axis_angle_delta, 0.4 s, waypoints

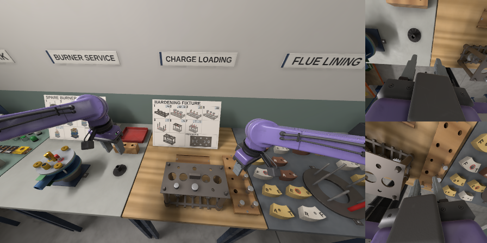R 413 -212 1018, -1 1 -100, 52 -86 -1, 33. L 441 310 1067, 0 0 -100, -12 -99 0, 47. Base. Camera 135 6 1483, 77 5 -63, 7 -100 0

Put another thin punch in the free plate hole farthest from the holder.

right position: 3.0 -6.9 -5.9; rotation: -0.08 -0.01 1.00 6.3
left position: 0.0 0.0 0.0; rotation: 0.91 0.40 0.14 0.1
base: 0.0 0.0 0.0
